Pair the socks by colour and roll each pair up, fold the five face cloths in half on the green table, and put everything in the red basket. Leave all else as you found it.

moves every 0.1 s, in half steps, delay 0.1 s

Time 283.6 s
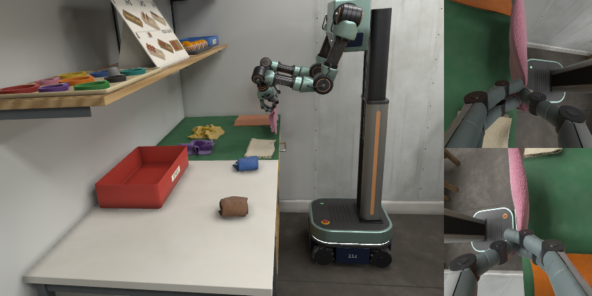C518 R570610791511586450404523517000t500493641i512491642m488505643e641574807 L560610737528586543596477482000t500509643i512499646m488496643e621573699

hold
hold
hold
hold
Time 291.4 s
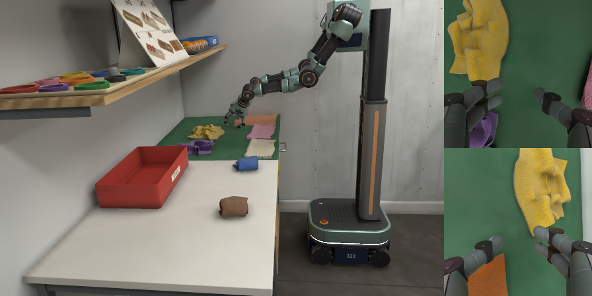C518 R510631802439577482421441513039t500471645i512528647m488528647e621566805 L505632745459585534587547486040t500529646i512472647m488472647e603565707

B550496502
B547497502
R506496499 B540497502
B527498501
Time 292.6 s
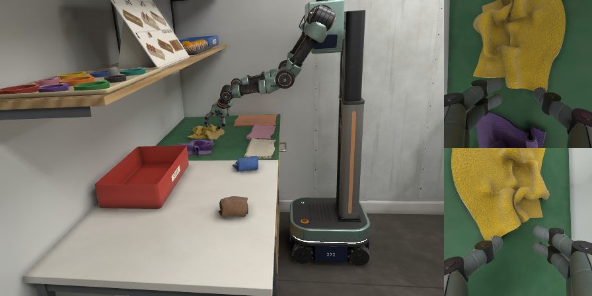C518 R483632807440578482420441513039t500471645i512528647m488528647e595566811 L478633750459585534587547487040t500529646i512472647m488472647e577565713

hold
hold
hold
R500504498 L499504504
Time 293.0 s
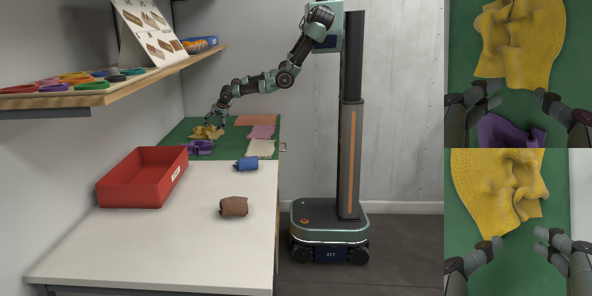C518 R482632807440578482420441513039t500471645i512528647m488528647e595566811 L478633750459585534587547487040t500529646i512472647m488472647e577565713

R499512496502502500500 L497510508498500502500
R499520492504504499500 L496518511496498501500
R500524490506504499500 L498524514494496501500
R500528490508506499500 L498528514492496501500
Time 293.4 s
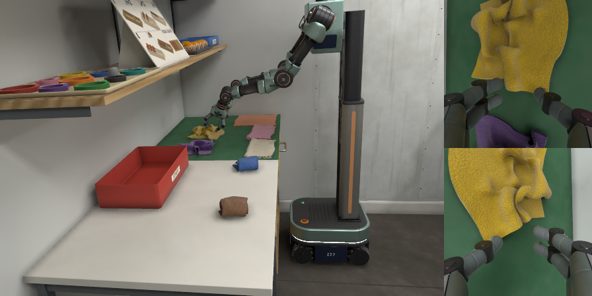C518 R482635806440578484420441513039t500471645i512528647m488528647e593565811 L477635752459585532587547486040t500529646i512472647m488472647e575564714

R499530492508506499500 L498530512491498503500
R499528494508506499500 L499528506491496503500
R500524498506506499500 L502524502492496501500
R502516498504504499500 L504514501
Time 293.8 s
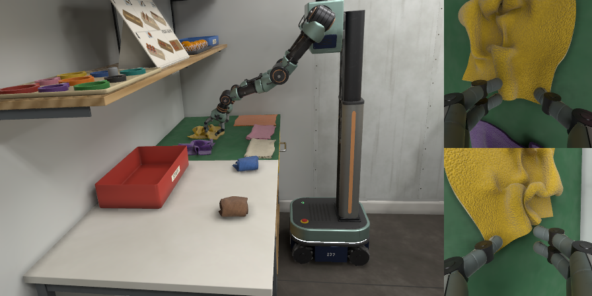C518 R481641805440579491420441513039t500471645i512528647m488528647e589562809 L476642754457587526587547486040t500529646i512472647m488472647e571560717

R504508499 L504508501498498502500
R504500499502500500500
R506498499 L504498499498500500500
R508500499501500496500 L509498497498500498500
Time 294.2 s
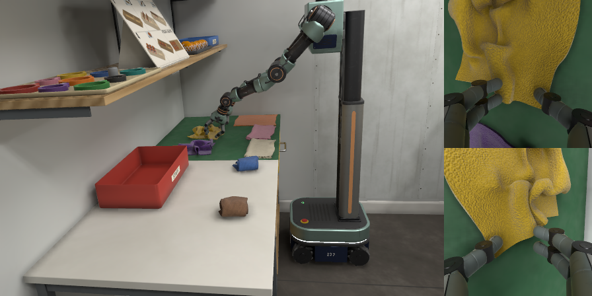C518 R481644805440580493420441513039t500472645i512528647m488528647e587560809 L476645754456587523587547486040t500529646i512472647m488472647e569558718

R512500500499502494500t500499501 L511498496499500496500
R522498500500502488500 L521500494497500491500
R535500498499502482500t500498501 L528500491496498487500
R541500497500502478500 L536500490493498482500
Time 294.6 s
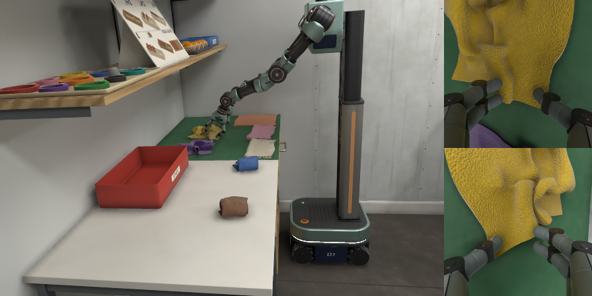C518 R483644805444582494418445514038t500473645i512528647m488528647e588561808 L477645754460589522589544485039t500528645i512472647m488472647e570559718

R543502498501502474500 L541500489493498481500t500502500
R543502498499502473500t500497500 L541502489493498482500
R543502496499500473500 L539502489493500482500
R545504496499500473500 L541502489493500481500t500502500
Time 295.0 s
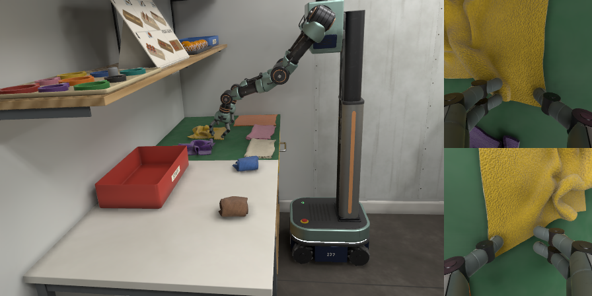C518 R492645804459591494410460515039t500472646i512528647m488528647e590563807 L485646751471594517594532485039t500528645i512472647m488472647e573561718

R545502496501502474500 L541500489493500481500
R545502496501502474500t500497501 L541502489493498481500t500502500
R543504496501500474500t500496501 L538502491493498482500
R539502497500500476500 L534502492493500482500
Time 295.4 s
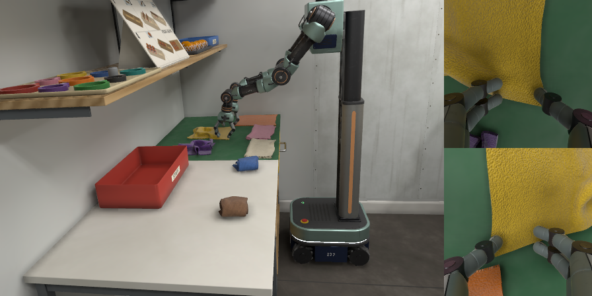C518 R501647803477597494404478516039t500472645i512528647m488528647e590562806 L493647749484598512597518484040t500529645i512472647m488472647e574561719

R537502498500500480500 L532500493495500485500
R527502499499500486500 L523500494496500489500
R516500499499500492500 L515500495497500493500t500501501
R510500500 L509498497
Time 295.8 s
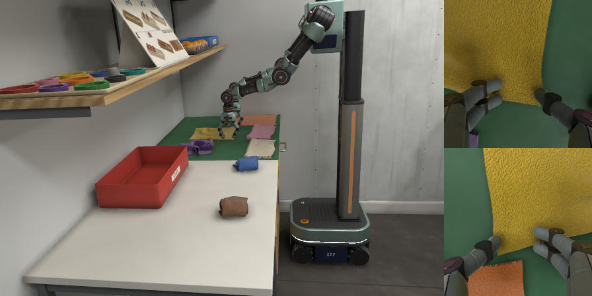C518 R508647803492599494402493516040t500470646i512528647m488528647e588561806 L500648747495600508599507484040t500529645i512472647m488472647e574561719

Rt500498500
R504498501
hold
hold
R502498498500496498500 L502498500500504498500
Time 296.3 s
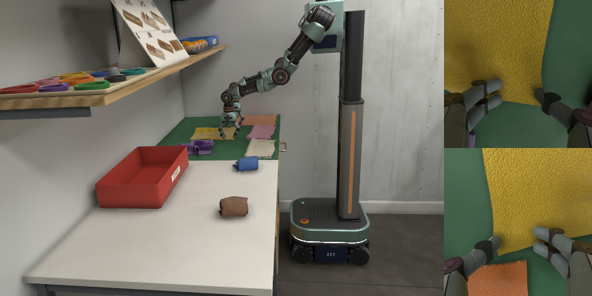C518 R509648803493600494401494516040t500471645i512528647m488528647e588561806 L500648747496600508599505484040t500529646i512472647m488472647e574561719

R502498498501490496500 L502498502498508498500
R501500496501482494500 L502498502497510495500
R501500494503480492500 L501500504497512495500
R501498496503484494500t500499501 L501498504497512495500
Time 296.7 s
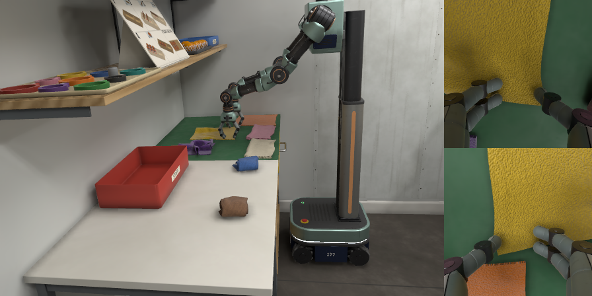C518 R509648802497600494400497509040t500470645i512528647m488527647e585559807 L500648747498600507598503480040t500529646i512472647m488472647e571559720

R503498496501488496500m500501500 L504498503498508498500t500501500
L504498501500504498500
hold
hold
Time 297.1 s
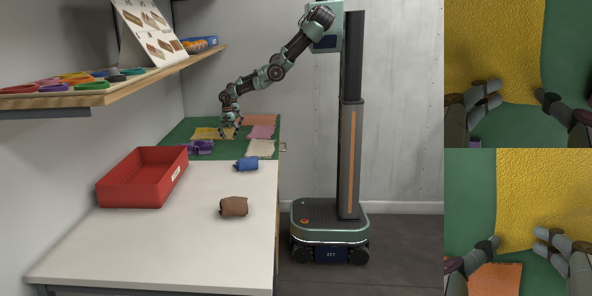C518 R509648802500600495400500500040t500470646i512528647m488527646e581555807 L500648748501600505596500474040t500530646i512472647m488472646e568556720

Rm500502501
R504500501t500500499i500501500
R504502501 L504502501
R504504501 L504504501
L504504501t500500499
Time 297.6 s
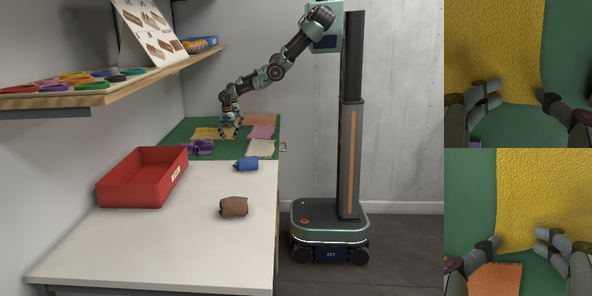C518 R509648802500600495400500500040t500470646i512528647m488527646e581554807 L500648748501600505596500474040t500530646i512472647m488472646e568556720

hold
Rm500503501
Rt500501501 Lt500499500m500498501
L506504499t500500501m500499500
Lt500497500i500503500m500502500
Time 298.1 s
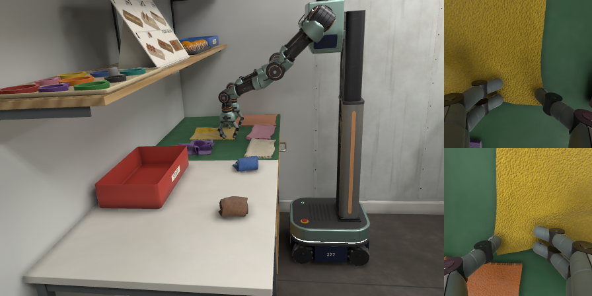C518 R509648802500600495400500500040t500470645i512528646m488527646e580554807 L500648748501600505596501474040t500530645i512472646m488473646e567555720

Rm500504501 Lt500493498i500506499m500505499
Lt500493498
Rt500501500 Lt500495499i500504499
Rt500505500i500498501m500499501 L506504499i500503500m500505500
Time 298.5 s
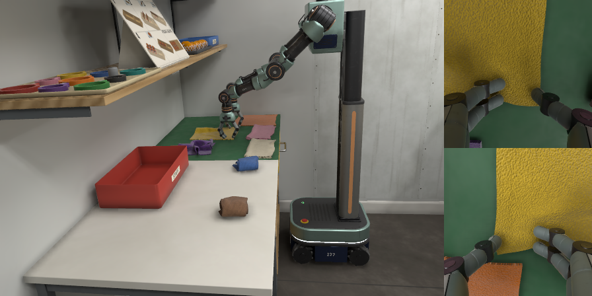C518 R509648802500600495400500500040t500470646i512528646m488527646e580554807 L500648748501600506596501474032t500525644i512476646m488474645e567555720

Rt500506499i500496500m500496500 Lt500490498i500509498m500511498
Ri500495500 L508506499t500481493i500516495m500518495
Rt500506500i500494500m500495500 L508506499t500478491i500518494m500522494
Rt500505500 Lt500483493i500515495m500520494
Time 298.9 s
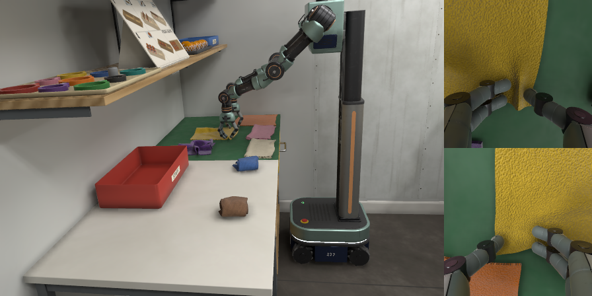C518 R509648802500600495400500500035t500474646i512526647m488525646e580554807 L500649748500600506596501473010t500512640i512486643m488481644e566555720

Rt500505500i500494500m500496500 L509502497i500511497m500516496
R508504499t500501499i500494499m500495500 L509502497t500490497i500511497
Ri500493499 L509504497t500489496i500512496m500514496
Rm500499500 Lt500488495i500513495m500515495
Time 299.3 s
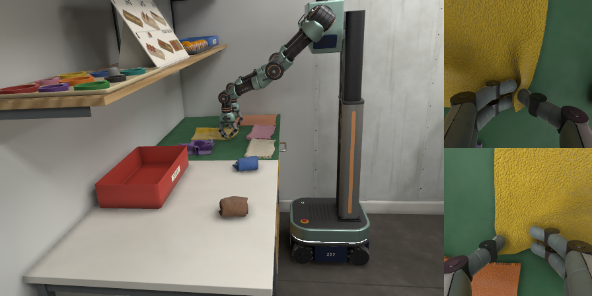C518 R508648802500600495400500500031t500475646i512522647m488524647e580554807 L500649748501600506596501473001t500507640i512490643m488488643e566554720

Ri500495500 L509506497t500487494
Ri500495500 Li500514495m500515495
Ri500495500 Li500514494m500515494
Ri500494499 Lt500486493m500516494
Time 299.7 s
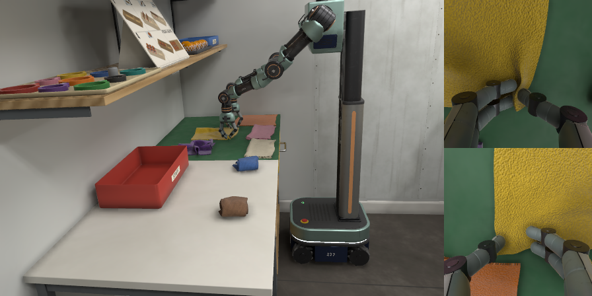C518 R508648802499600495400499500029t500475645i512518647m488524647e580554807 L499649748500600506596501473001t500508641i512491644m488489644e565554720

Ri500493499 L511504498i500515494
Ri500493499
R508506499i500493499 L511506498t500485493
Ri500498499 Li500515493
R510504500t500510497i500491496m500493498 Lm500516493
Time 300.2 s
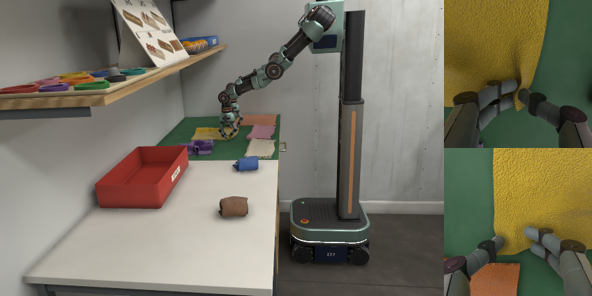C518 R508648802499600495400499500028t500475645i512515647m488523646e579553807 L499649748500600506596501473001t500508641i512491645m488489644e566554720

Rt500520493i500484493m500486495 Lm500517493
Rt500526489i500479491m500479493 L511504498
Ri500483493m500481494 Lt500484492
R506502501t500514494i500486495m500487496 L511506498
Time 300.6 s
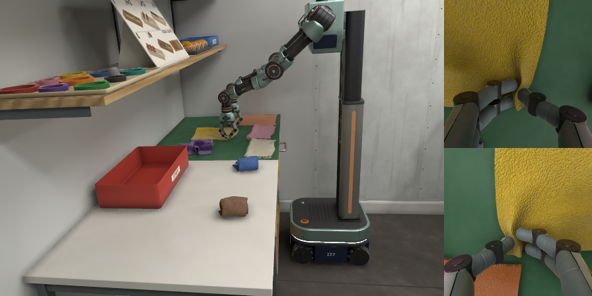C518 R509649801500600495400500500003t500489641i512505643m488514643e580553807 L499649748501600506596501473001t500508641i512491645m488489645e566554720

Rt500515493i500485494m500491497
R504502501m500491497 Li500516493
R504504501t500516492i500484493
Rm500490496
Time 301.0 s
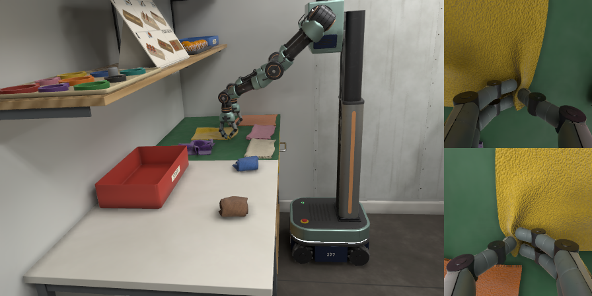C518 R509649801500600495400500500000t500490641i512505644m488508642e579553808 L499649748500600506596501473001t500508641i512491645m488489645e566554720

R506504499
Ri500484493
hold
Rt500517492
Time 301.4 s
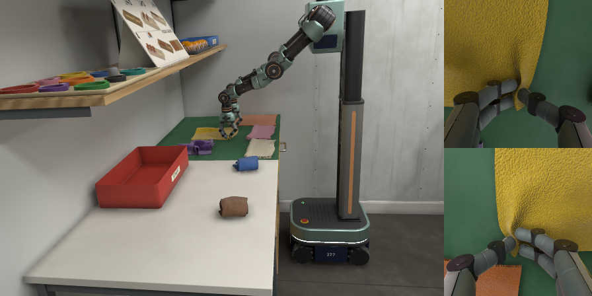C518 R509649801500600495400500500000t500489641i512504644m488508643e578552808 L499649748500600506596501473001t500508641i512491645m488489645e566554720

R506498501498502500500 L511500496
R506488501496504501500 L511490496502498498500
R506470503493506503500m500490496 L509472494506498499500m500518492
R507448505489508506500t500517491i500482492m500489496 L510450492512498500500
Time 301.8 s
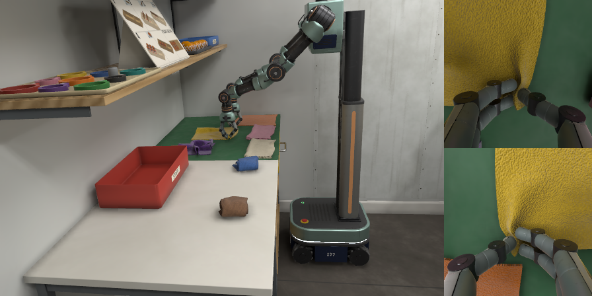C518 R509648802500600493400500502000t500490642i512505645m488507643e581555808 L500648748501600507597501474000t500508642i512490645m488490645e568556720

R509430506484510509500t500518491 L512432492516496501500t500483491i500517492
R514424502482508509500 L516426493520496502500
R516424501480506511500i500482491m500489495 L518424493522498504500
R520426502480504511500t500519490i500481491 L520426491524498504500
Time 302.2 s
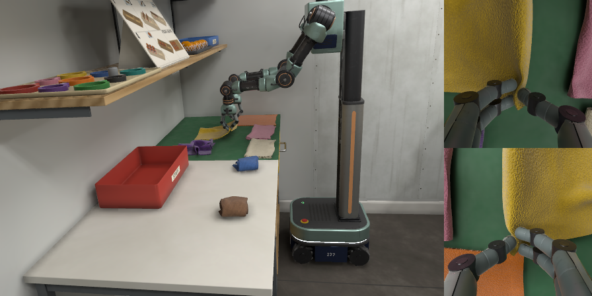C518 R511633802493598482400494508000t500489643i512504645m488507644e593564807 L502634747499598519597505477000t500508642i512491645m488490645e578565717

R522426500480502511500 L523428494524498504500m500517492
R525424496480502511500 L525426494522498504500
R527424497482502511500 L526424492520498504500
R529424497484502509500m500488495 L527424495518498503500m500517492
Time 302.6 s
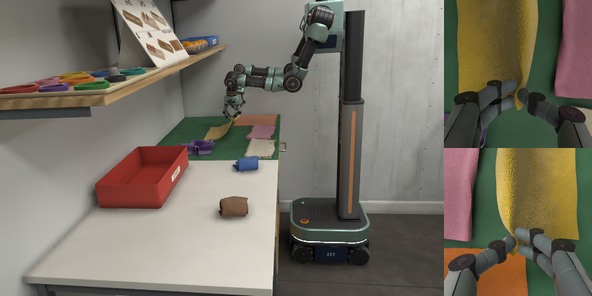C518 R515618802484594468401487512000t500489643i512504646m488507644e602570809 L507618746496594535597512479000t500508642i512491645m488491645e587571712

R527426497488502508500 L527426495513498504500
R527428497493500507500t500520490i500481490 L527428495509498506500
R529428497493500507500m500488494 L527428495509500506500
R529430495493500507500 L529430495509500504500
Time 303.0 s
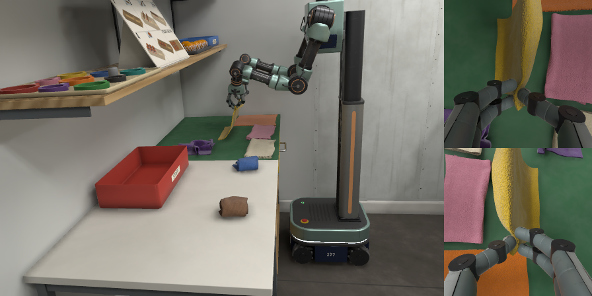C518 R521602801478590462403482513000t500489643i512504646m488507644e608573810 L512603745491590543597518482000t500508642i512491645m488491645e592573708

R529432495495500507500i500480490 L529432495508500503500
R527438497495502507500 L527438495506500503500
R523448496 L523450496506500503500
R519460497497500504500 L519460497506500503500
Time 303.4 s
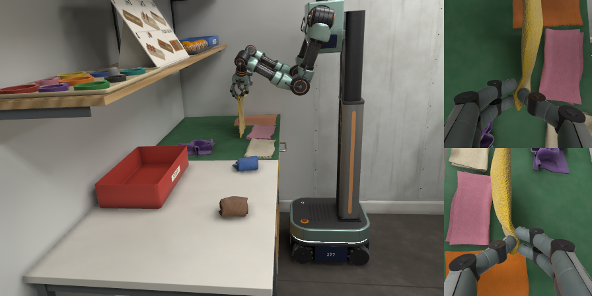C518 R526589800473587459404477516000t500489643i512504646m488507644e612574811 L518589744488587547596522484000t500508642i512491645m488491645e595574707

R513472498t500521489 L513472498
R508482499498500502500 L506482499502500500500
Rm500487494 L504490501
hold
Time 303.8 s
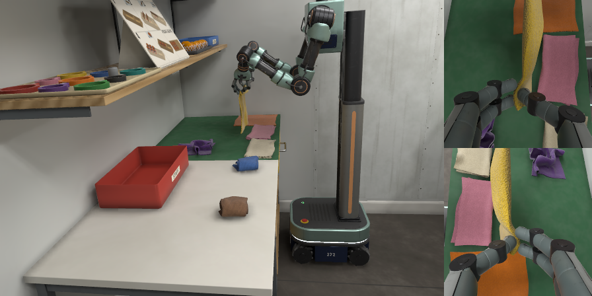C518 R528584800471586457404476516000t500490643i512504646m488507644e612574811 L520584744488586549596523484000t500507642i512491645m488491645e595574706

Ri500479489
R504498499
hold
hold
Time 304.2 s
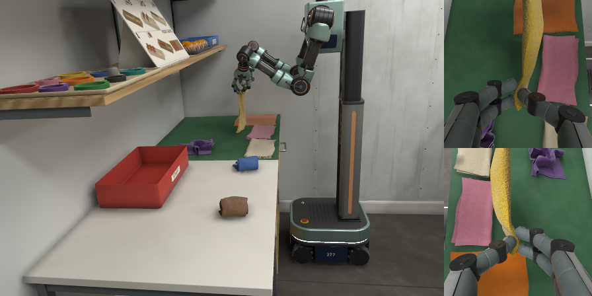C518 R528584800471586457404476516000t500490643i512504646m488507644e612574811 L520584744488586549596523484000t500507642i512491645m488491645e595574706

hold
hold
hold
L502500498
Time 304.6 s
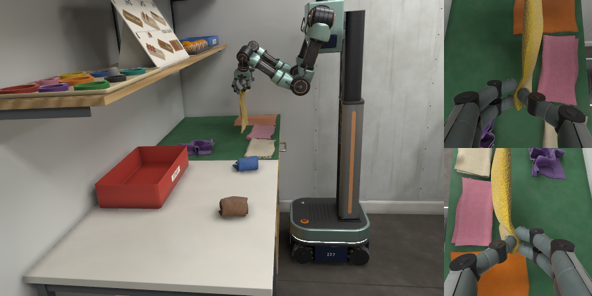C518 R528584799472586457404476516000t500490643i512504646m488507644e612574811 L520584744488586549596523484000t500507642i512491645m488491645e595574706

hold
hold
L502498500
hold
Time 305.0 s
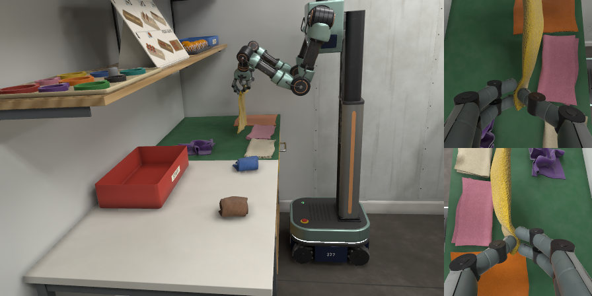C518 R528584799472586457404476516000t500490643i512504646m488507644e612574811 L520584744488586549596523484000t500507642i512491645m488491645e595574705

hold
R502498500
hold
hold
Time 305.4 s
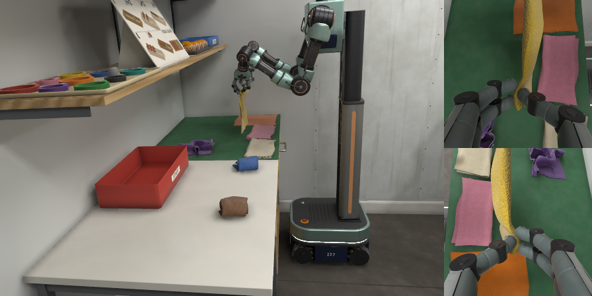C518 R528584799472586457404476516000t500490643i512504646m488507644e612574811 L520584744488586549596523484000t500507642i512491645m488491645e595574706

hold
hold
hold
hold
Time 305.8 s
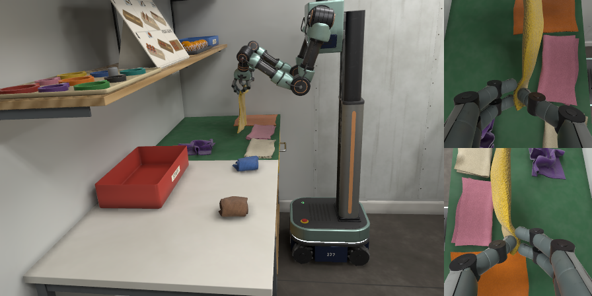C518 R528584799472586457404476516000t500490643i512504646m488507644e612574811 L520584744488586549596523484000t500507642i512491645m488491645e595574706

hold
hold
hold
hold
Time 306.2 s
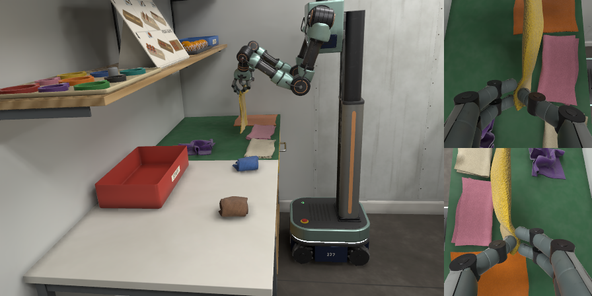C518 R528584800472586457404476516000t500490643i512504646m488507644e612574811 L520584744488586549596523484000t500507642i512491645m488491645e595574706

hold
hold
hold
hold
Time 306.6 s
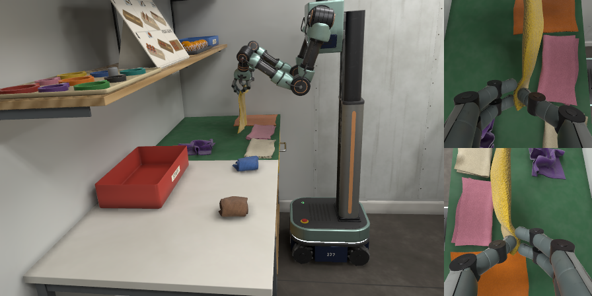C518 R528584800472586457404476516000t500490643i512504646m488507644e612574811 L520584744488586549596523484000t500507642i512491645m488491645e595574706

hold
hold
hold
hold
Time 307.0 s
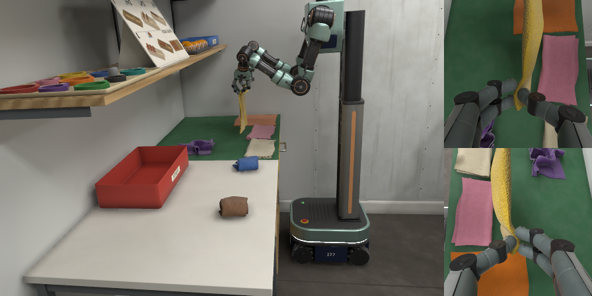C518 R528584800472586457404476516000t500490643i512504646m488507644e612574811 L520584744488586549596523484000t500508642i512491645m488491645e595574706

hold
hold
hold
hold
hold
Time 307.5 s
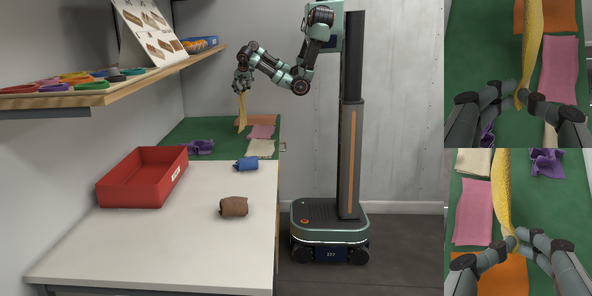C518 R528584800472586457404476516000t500490643i512504646m488507644e612574811 L520584744488586549596523484000t500508642i512491645m488491645e595574706

hold
hold
hold
hold
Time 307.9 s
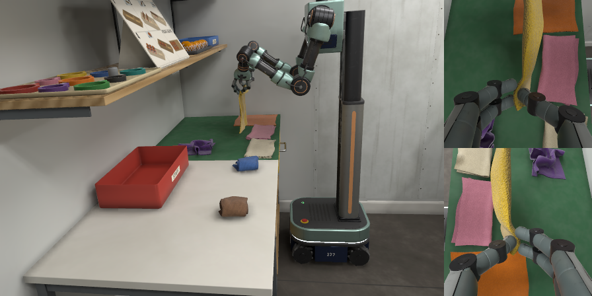C518 R528584799472586457404476516000t500490643i512504646m488507644e612574811 L520584744488586549596523484000t500508642i512491645m488491645e595574706

hold
hold
hold
hold
hold
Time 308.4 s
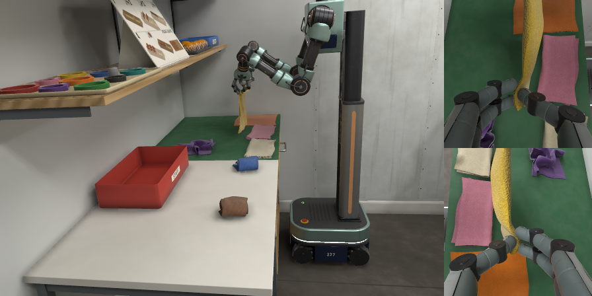C518 R528584799472586457404476516000t500490643i512504646m488507644e612574811 L520584744488586549596523484000t500508642i512491645m488491645e595574706

hold
hold
hold
hold
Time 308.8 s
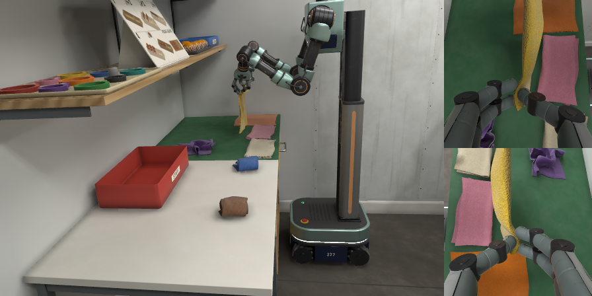C518 R528584800472586457404476516000t500490643i512504646m488507644e612574811 L520584744488586549596523484000t500508642i512491645m488491645e595574706

hold
hold
hold
hold
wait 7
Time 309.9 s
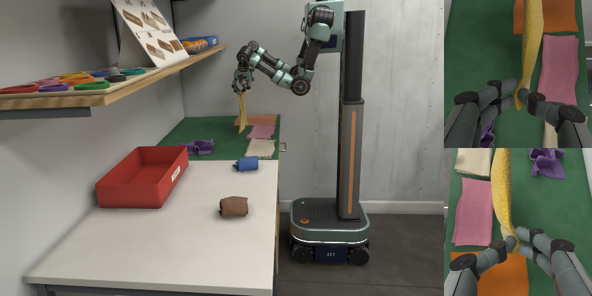C518 R528584800472586457404476516000t500490643i512504646m488507644e612574811 L520584744488586549596523484000t500508642i512491645m488490645e595574706

R500506500 L500504500500500502500
R498516500502500500500 L496514501
R489530502 L487530504498498502500
R479540502504502501500 L477540506495498503500
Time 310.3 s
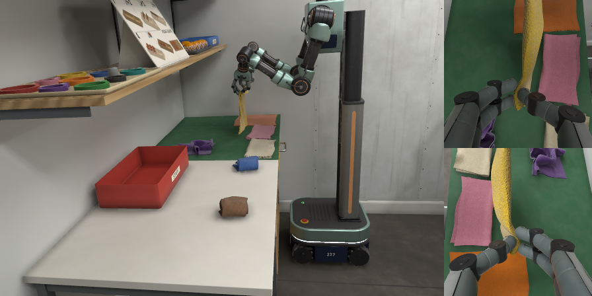C518 R528585800472586458404476515000t500490643i512504646m488507644e613574811 L519586744487586549596524484000t500508642i512491645m488490645e595575706

R469546505506502499500 L468544507495498503500
R465544504 L464542506495498503500
R465540504506500499500 L464540506494498501500
R464540506508502499500 L464540506492498501500
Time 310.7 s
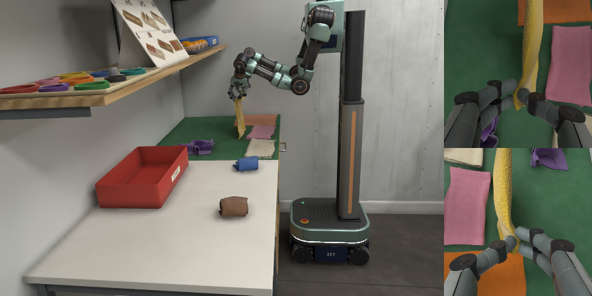C518 R522595800472587460404476515000t500490643i512504646m488507644e611574810 L513595745485587546596525485000t500508642i512491645m488490645e594574707

R462538505510504500500 L464538506491498503500
R464538506510504500500 L466540506489496504500
R465538504512502500500 L464538508489496504500
R462538505512502500500 L462538507489496502500i500517492
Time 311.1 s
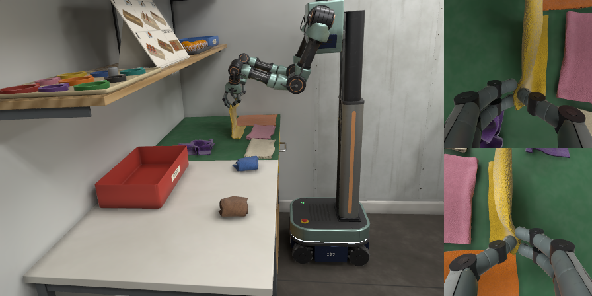C518 R514604802472590467404476516000t500490643i512504646m488507644e606572809 L505604747484590540596524485000t500508642i512491645m488490645e590572710

R460538505510504500500 L462536507489498502500
R460538505510504500500 L462538507489498502500
R462536505512504500500 L462538507489496504500
R462536505512502500500 L460536507489496504500
